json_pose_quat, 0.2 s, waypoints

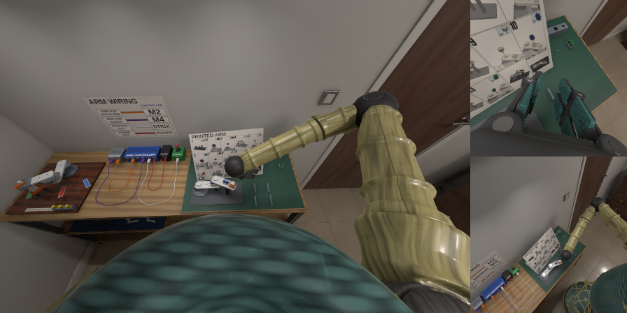R 573 -52 179, 45 -34 -82, -62 -78 -1, 33. Head 4 52. Camera 125 5 884, 61 4 -79, 7 -100 0
{"arm": {"position": [0.573, -0.052, 0.179], "rotation": [0.091, 0.901, -0.317, 0.282], "gripper": 0.033}, "head": [0.067, 0.916]}

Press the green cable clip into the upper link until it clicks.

{"arm": {"position": [0.596, -0.086, 0.165], "rotation": [0.091, 0.891, -0.376, 0.236], "gripper": 0.041}, "head": [0.069, 0.915]}
